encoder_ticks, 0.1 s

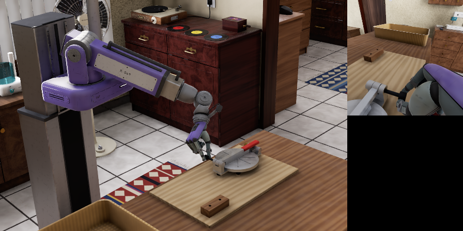R joints -25 67 47 -50 -74 154, 587 80 67, 53 -9 -84, -17 -99 0, 0, tips 15 37 122, 16 64 123, 7 32 70, -8 28 65, -17 31 56. Torso joints 711. Base. Camera 1596 -1401 1054, -56 72 -41, 80 60 -4
1759,2810,47,1481,1201,3799,0,15,37,122,16,64,123,7,32,70,-8,28,65,-17,31,56,711,0,0,2048

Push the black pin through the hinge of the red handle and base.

1766,2815,54,1480,1204,3790,0,16,46,118,16,58,122,7,32,69,-8,28,63,-16,31,57,711,0,0,2048
